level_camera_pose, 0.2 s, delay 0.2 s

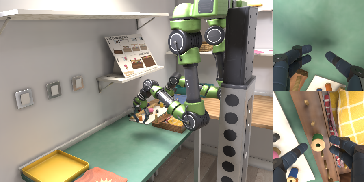R 211 584 1554, 3 100 -2, 68 -4 -73, 43, tips 0 -31 145, 12 29 146, -12 29 146. L -5 557 1271, -1 100 0, -96 -1 27, 27, tips 0 23 146, 12 -21 147, -12 -22 147. Base. Camera 670, -2 28 96, 100 6 0
R553646638503600498568496427043t500500500i500500500m500500500 L499639568499600500404499527027t500500500i500500500m500500500 B500500500

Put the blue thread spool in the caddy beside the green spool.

R545643636501600499568498427044
